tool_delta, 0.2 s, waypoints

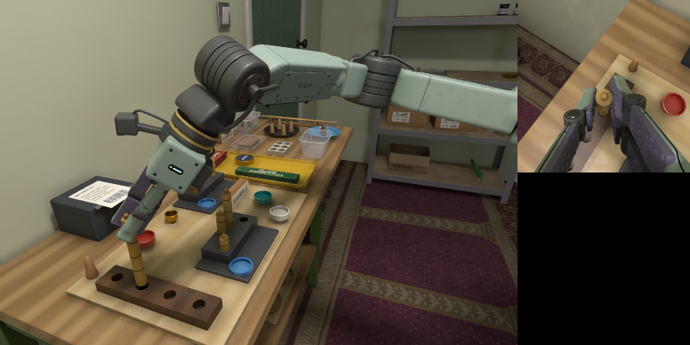R -184 256 379, -61 78 -11, -19 0 98, 15. Camera 395, -1 43 90, 100 3 0

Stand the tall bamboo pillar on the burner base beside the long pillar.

R517508462499500502495
